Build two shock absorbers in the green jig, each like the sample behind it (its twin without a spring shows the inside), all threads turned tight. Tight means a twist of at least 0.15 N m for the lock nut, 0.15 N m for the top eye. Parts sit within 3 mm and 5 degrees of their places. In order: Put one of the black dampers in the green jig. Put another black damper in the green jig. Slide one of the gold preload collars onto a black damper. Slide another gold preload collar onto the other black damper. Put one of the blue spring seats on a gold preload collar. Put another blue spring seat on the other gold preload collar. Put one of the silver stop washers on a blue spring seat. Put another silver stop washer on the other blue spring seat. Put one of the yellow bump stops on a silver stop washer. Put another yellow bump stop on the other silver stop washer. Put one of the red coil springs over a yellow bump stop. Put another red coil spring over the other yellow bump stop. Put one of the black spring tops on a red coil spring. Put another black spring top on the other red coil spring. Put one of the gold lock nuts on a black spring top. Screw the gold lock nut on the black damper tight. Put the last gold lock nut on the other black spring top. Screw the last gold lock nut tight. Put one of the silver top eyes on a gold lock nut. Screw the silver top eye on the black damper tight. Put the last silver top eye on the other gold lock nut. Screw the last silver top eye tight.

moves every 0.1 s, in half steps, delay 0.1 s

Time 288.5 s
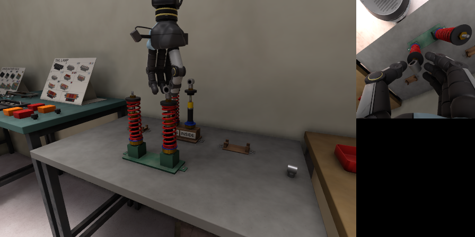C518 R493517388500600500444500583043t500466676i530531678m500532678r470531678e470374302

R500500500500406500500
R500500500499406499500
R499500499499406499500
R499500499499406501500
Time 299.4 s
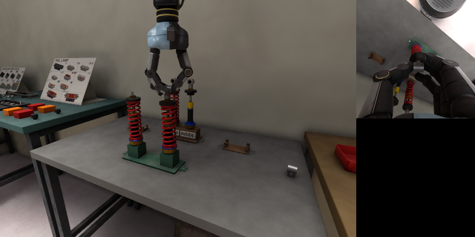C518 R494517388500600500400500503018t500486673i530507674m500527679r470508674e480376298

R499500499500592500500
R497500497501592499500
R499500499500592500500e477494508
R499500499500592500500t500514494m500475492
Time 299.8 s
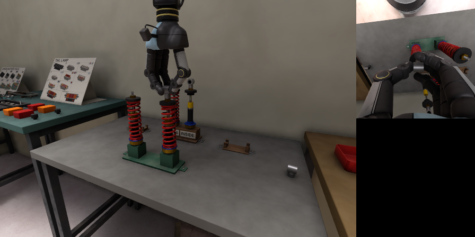C518 R493517387500600501425500566018t500485673i530506674m500527679r470506673e473374300

R499502499500592500500t500513495i500501501m500476492r500501501
R499500499499584499500t500512496
R499500499499566499500t500512496i500502501m500477493r500502501
R499502501500552500500t500512496m500479493
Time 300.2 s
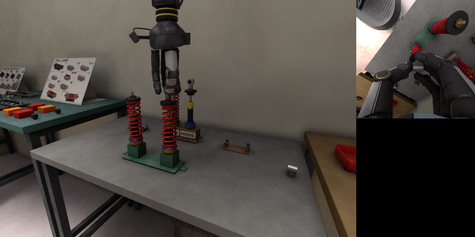C518 R493517387500600500483500598018t500484674i530506674m500526679r470507674e468374302

R500502500500546500500t500510496i500502501m500483495r500502501
R500502500500536500500t500509497i500503501m500484495r500503501
R500502500500518500500t500508497
R500502500t500507498r500503501
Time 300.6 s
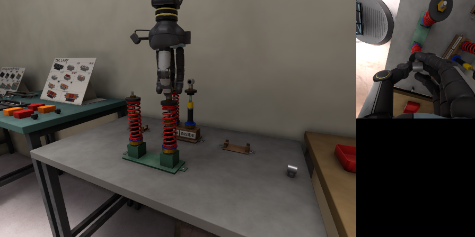C518 R493517387500600500517500599019t500483675i530508675m500526679r470509675e465373303

Ri500502500m500482494
Rt500507497
R500502500500512500500t500507497
R500502500500538500500
R500502500500558500500t500510496
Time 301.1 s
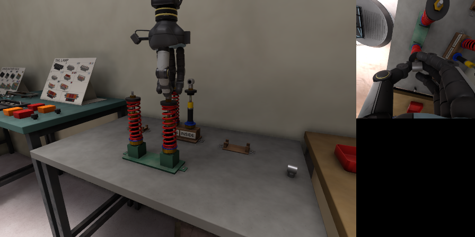C518 R493517387500600500522500597019t500482676i530511675m500525679r470511676e464373304

R499502501501564499500t500512496i500499500m500482494r500499500
R499502501501564499500t500513495i500498500r500498499
R499502501500566500500m500481494
R500502500500554500500
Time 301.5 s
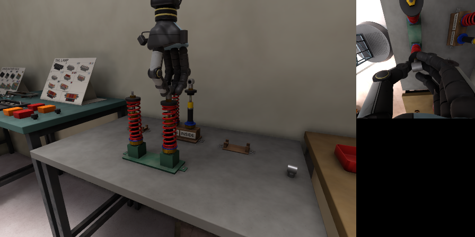C518 R493517387500600501562499578020t500481676i530510675m500525679r470511676e461373305

R500502500500528500500m500482494
hold
Rt500512495m500478493
hold
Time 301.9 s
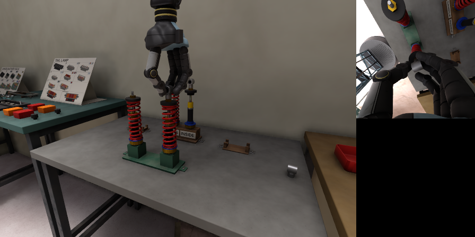C518 R493517387500600500579500561023t500481676i530509675m500528680r470510675e459373306

Rt500507498m500487496
R501500501500498500500t500501500m500499500
R500500500500496500500t500499500i500501500m500501500r500501500
hold
R500494500500502500500t500499500i500502500m500500499r500502500
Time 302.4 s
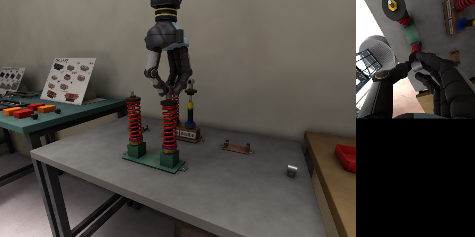C518 R493517387500600500578500563026t500480676i530509675m500529680r470510675e459373306

R501476501500506500500t500499500i500502500m500501500r500502500
R501462501t500496499i500505500m500504499r500505500
R504460499500500500500t500491500i500513502m500506499r500512502
R518472496500492500500t500488499i500517502m500507498r500516502
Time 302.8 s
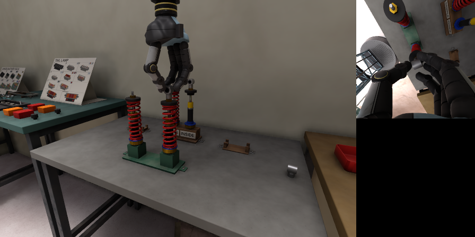C518 R493513387500600500579500561030t500478676i530512675m500531680r470512675e458372303

R544486494500484500500t500490500i500515502m500504499r500515502
R571502490500476500500i500510501m500501499
R592522484499466501500t500498500m500498500r500506501
R605538483497454500500m500497500r500503501
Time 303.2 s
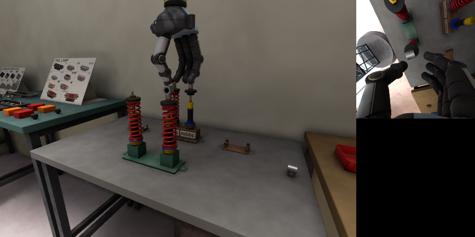C518 R501509386500600501572499570046t500467676i530529678m500537678r470528677e461372302

R609546482500446500500m500496500
R607550482501442499500t500502500i500499500m500498500r500499500
R605554480501440499500m500495500e585536508
R602558483500438500500t500504499m500498499r500498499e590542505
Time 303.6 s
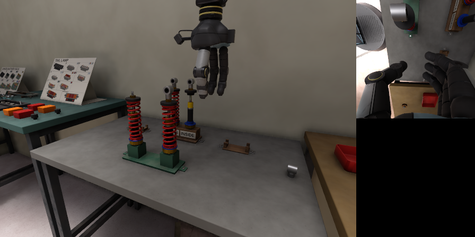C518 R524518382500600500540500591043t500467676i530531678m500533678r470531678e476378306

R602560483500434500500t500501500m500499500r500499500
R601562484501432499500t500501500m500499500
R599564486501434499500t500505499i500498500m500497500r500498500
R598566484501436499500t500499500i500500501m500498500r500500501
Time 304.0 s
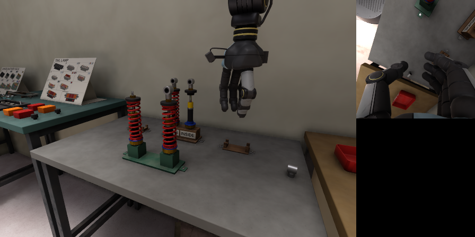C518 R547531379500600500492500600039t500469675i530530678m500531678r470530678e496388306

R597568483501438499500
R595570484501440499500i500501500r500501500
R592572487500444497500t500499501
R587574487500450497500
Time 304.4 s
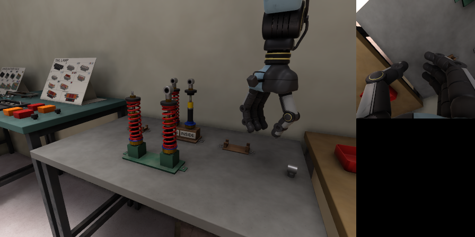C518 R568546375499600500448500585037t500469675i530530678m500529678r470530679e515402305

R577572488501458499500
R562562490501468499500
R541548494501480499500
R518530496500490497500
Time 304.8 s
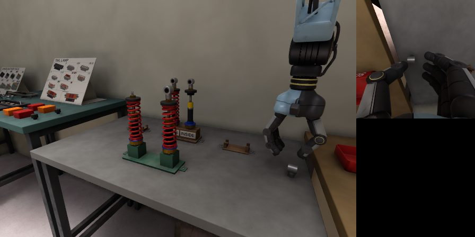C518 R585562373500600500424500565037t500468676i530530678m500529678r470530678e530418303

R506512497500496497500
R500502500
R500500500500500500500
hold
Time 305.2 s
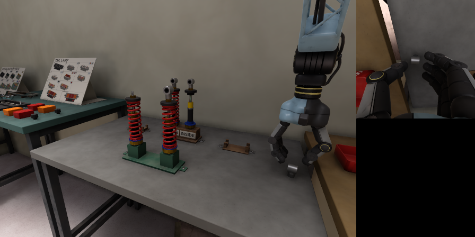C518 R588566372501600500420500561037t500468676i530530678m500529678r470530678e532422303

hold
R499520501t500501500
R496540501500502500500t500505499i500498500m500499500r500498500
R499546501t500502500i500499500r500499500
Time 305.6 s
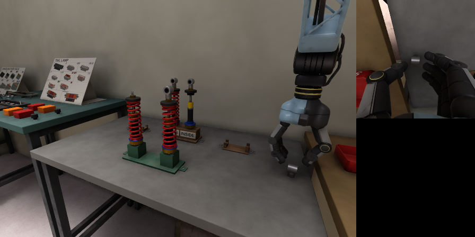C518 R588567372500600500420500561037t500469676i530530678m500529678r470530678e533423304

R500534500t500503499
R500520500t500506498i500497499m500497499r500497499
R500508500t500503500i500497500m500498500r500497500
R501502499t500505500i500494500m500495500r500494500
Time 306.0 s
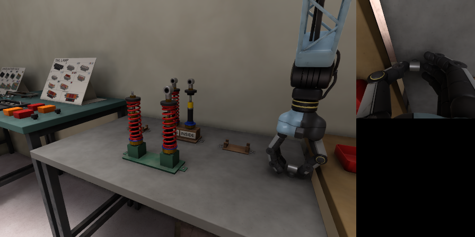C518 R587575372500600500421500561032t500472675i530528678m500528678r470528678e534427306

R503500497t500507501i500492501m500492501r500492501
Rt500503500i500490500m500490500r500490500
Rt500504500i500495500m500496500r500495500
Rt500499500i500495500m500501500r500495500
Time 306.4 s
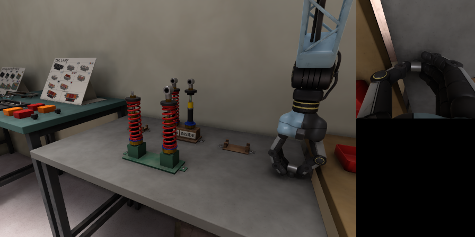C518 R588575372500600500421500561021t500478676i530520678m500522679r470520678e535428306

Rt500506498i500499499m500497498r500499499
Rt500511496i500497498m500493497r500496498
Rt500515494i500495497m500490497r500495497
R500498500t500513495
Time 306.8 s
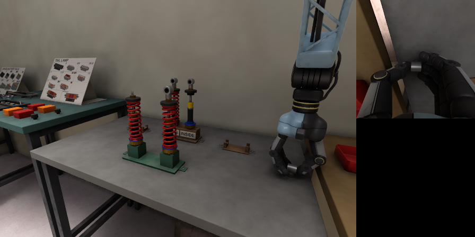C518 R588575372500600500421500561020t500479675i530516677m500522678r470516677e535428306

R500486500500498500500t500511496i500497499m500489497
R494472503500496500500t500509497i500499500m500487496r500499500
R478452515500492500500m500486495
R461438529500484500500m500485495
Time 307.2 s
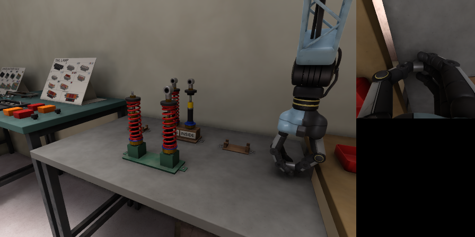C518 R587572372500600500420500560018t500483674i530512675m500524679r470512675e534426305

R441428540499476501500
R428422546499470501500
R421420547500466500500
R417420546500464500500
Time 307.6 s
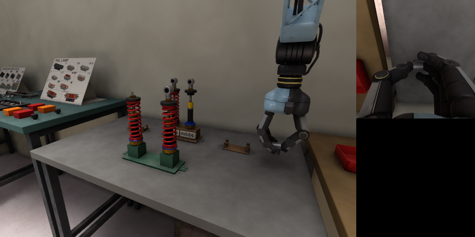C518 R576558380500600500411500546018t500483674i530512675m500524679r470512675e527415305

R414422543499460501500
R411426540499458501500
R410428539501456501500
R409428537500454503500
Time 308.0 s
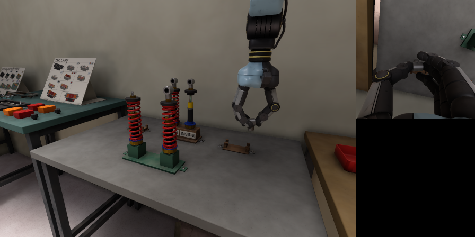C518 R557541389501600500402501518018t500483674i530512675m500524679r470512675e517404305

R407430536499452501500
R404432533499452501500e468468489
R400434529500452500500e469470488
R399436527500452500500e466470491
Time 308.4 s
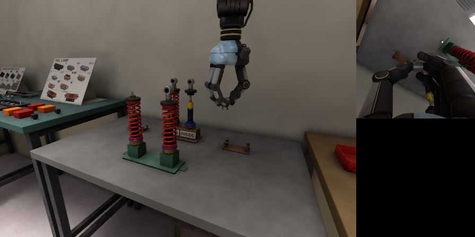C518 R537526397500600500402500482018t500483674i530512675m500524679r470512675e509395303

R396440527499454501500e465472495
R393444524500454503500
R392450520500454503500
R391454516499456501500
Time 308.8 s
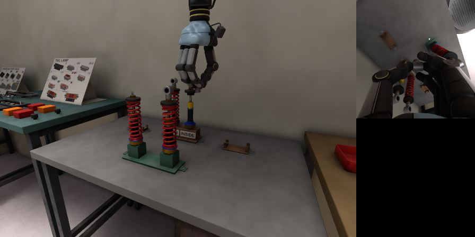C518 R514513402500600500414501449018t500483674i530512675m500524679r470512675e501389301

R385462513500458500500
R382468510500460500500t500508498i500499500m500484495r500499500
R381478503499462501500
R381492500500464503500
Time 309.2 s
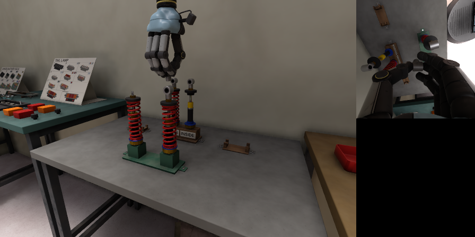C518 R489504405501600500435501424018t500483674i530512675m500524679r470512675e493384301

R387510494500468503500
R398520492500474500500
R429528493500482500500
R458528493500490503500
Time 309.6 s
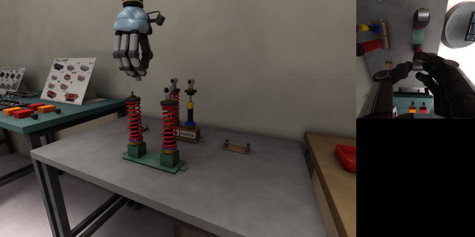C518 R465505404501600500455501411018t500482675i530511675m500523679r470511675e487382304

R485516495500496503500
R496506498
hold
hold
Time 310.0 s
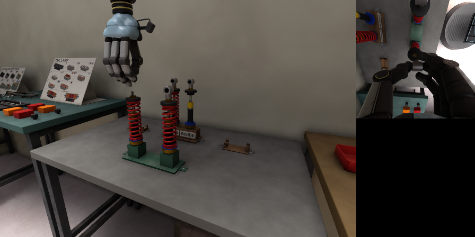C518 R459509403500600500459500409018t500482675i530511675m500523679r470511675e486383306

hold
hold
R508506500t500510496i500499500m500484494r500499500
R517514503
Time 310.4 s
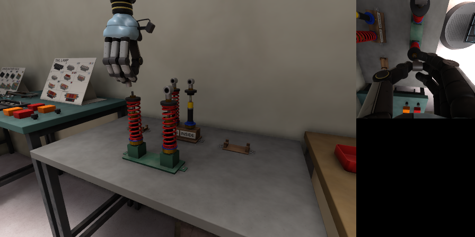C518 R459509403500600500459500409018t500482675i530511675m500523679r470511675e486383306

R514518503
R506516500
R500512500
R501510501
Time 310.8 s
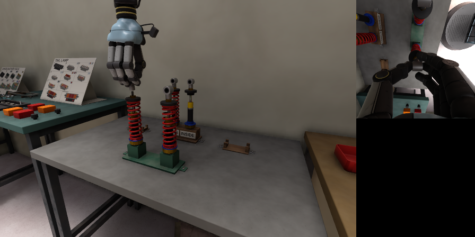C518 R462513404500600500459500409018t500482675i530510675m500523679r470510675e488385308

R503512503
R503510503
R501506501
hold
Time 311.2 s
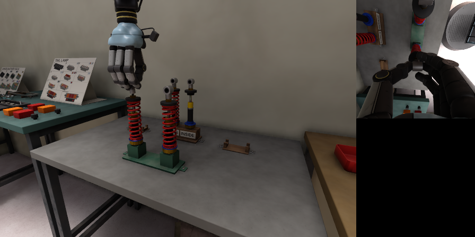C518 R462515404500600500459500409018t500482675i530510675m500523679r470510675e489386309

hold
hold
R500500497501540499500
R500502497501582499500
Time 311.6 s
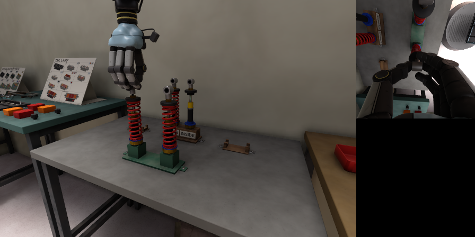C518 R462515404500600500456500410018t500482675i530510675m500523678r470510675e489386309

R500502497501598499500
R503502497501598501500
R502502496501596501500
R500502497500594500500
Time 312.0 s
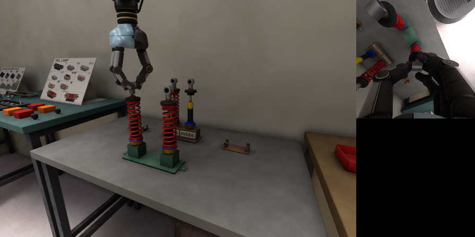C518 R462516404499600500408500462018t500482675i530510675m500523678r470510675e480382309

R500502497500594500500
R500502497501594499500
R500502497501592499500
R497502497499592499500
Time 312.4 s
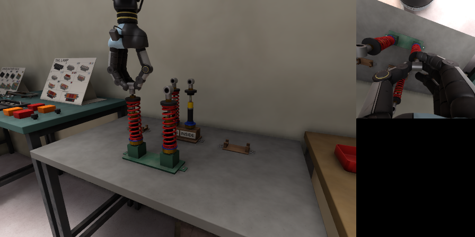C518 R462515403500600501405499531018t500482675i530510675m500523678r470510675e471378310

R500502497500594500500e473494506
R499502499500594500500
R500502497500592500500
R499504499500592500500
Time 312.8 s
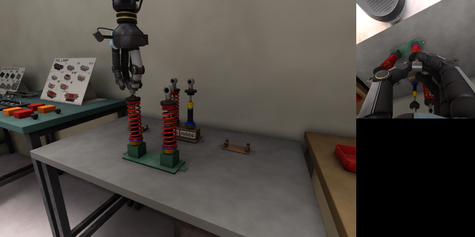C518 R462515403500600501447499585018t500482675i530510675m500523678r470510675e464377310

R497502497500594500500
R499502499500594500500
R497504500499592499500
R497502500499592501500
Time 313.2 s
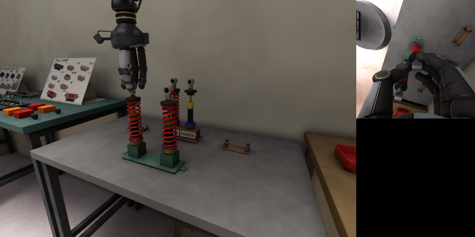C518 R462515403500600501515499599018t500482675i530510675m500523678r470510675e457375311

R497502500499590501500
R500504500500590500500
R499504501500590500500
R500502500500590500500
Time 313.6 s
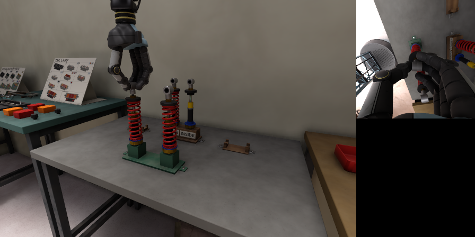C518 R461516403500600501574499567018t500482675i530510675m500523678r470510675e451375312

R500504500500590500500
R500504500500592500500
R500504500499594501500
R501504501499594501500
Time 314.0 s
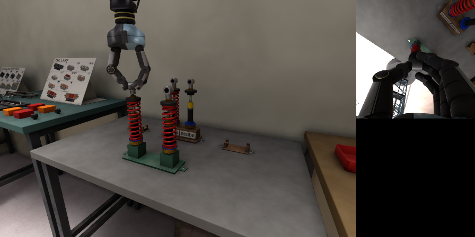C518 R461515403500600501600500505018t500482675i530510675m500523678r470510675e444375313

R501504501500592500500
R501504501500592500500
R501504501500594500500e480504508
R501504501500594500500
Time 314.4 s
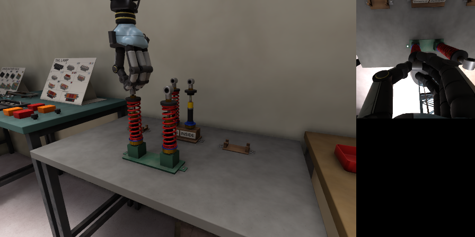C518 R461516404500600500580500439018t500482675i530510675m500523678r470510675e438376315

R503504500500592500500
R500504500500592500500
R501504499500590500500t500508497m500488497
R501504499500568500500t500503499m500496499
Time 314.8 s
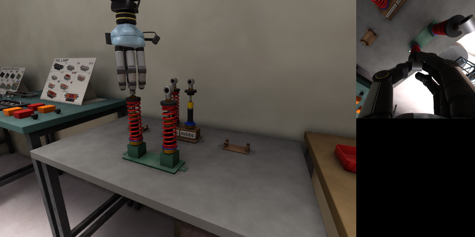C518 R461516404500600500522500402018t500482675i530510675m500523678r470510675e433376317

R500504497500544500500t500499500m500501500
R500504497500532500500i500501500r500501500
R502504496500530500500t500499500i500502500r500502500
R500504497500530500500t500499500m500501500
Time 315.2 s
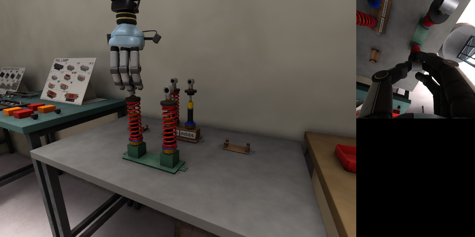C518 R462516404500600500488500401021t500480676i530511675m500525678r470511675e429377317

R500504497500530500500t500497500i500504500m500503500r500504500e482504504
R502502496500524500500t500493500i500510501m500507500r500510501e470506506
R500500497500512500500t500488500i500515502m500509500r500515502
Rt500485499i500515502m500509499r500515502
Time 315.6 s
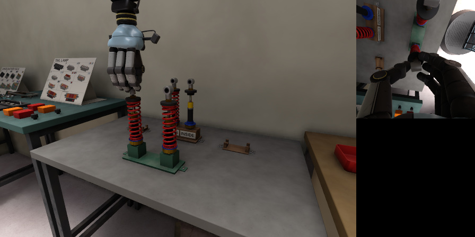C518 R462516403500600500469500405030t500475676i530517676m500529678r470517676e425378318

Rt500487500i500511502m500504500r500511502
Rt500495500m500501500
R500500500500486500500t500501500m500498500
R500500500500450500500m500497500r500502500
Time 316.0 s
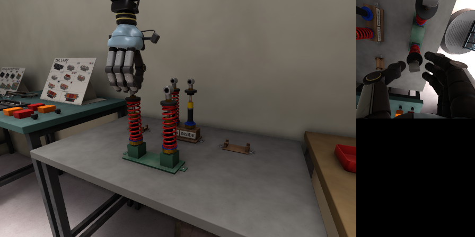C518 R462516403500600500469500405048t500463676i530530678m500535678r470530678e424378318

R503500500500420500500t500503500i500501500m500497500r500501500
R501500499500410500500
R500500500500410500500
R500500500500408500500
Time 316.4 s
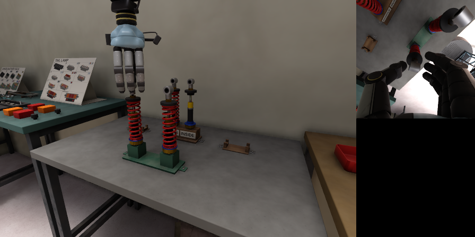C518 R462516403500600500526500403042t500466676i530531678m500532678r470531678e429377317

R501500501499408501500
R501498501499408501500
R501498501500410500500
R500498500500410500500
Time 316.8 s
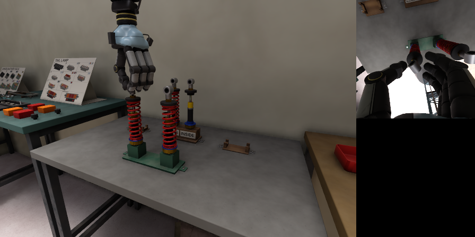C518 R462516403500600500582500442042t500466676i530531678m500532678r470531678e436376316

R500500500499408501500
R501500501499408501500
R500500500501410501500
R500500500501410501500
